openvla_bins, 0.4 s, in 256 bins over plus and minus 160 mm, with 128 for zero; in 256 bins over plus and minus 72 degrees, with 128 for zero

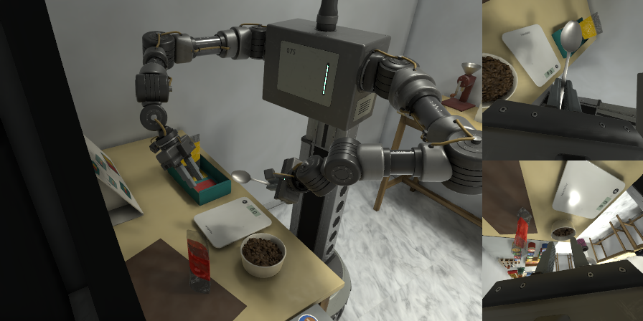R -132 55 990, 51 82 25, 40 -48 78, 30. L 88 68 981, -42 16 89, 28 -91 30, 9. Base. Camera 808, 3 -84 -54

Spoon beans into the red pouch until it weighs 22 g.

146 173 61 128 151 143 69 128 128 128 128 128 128 0 128 128 128
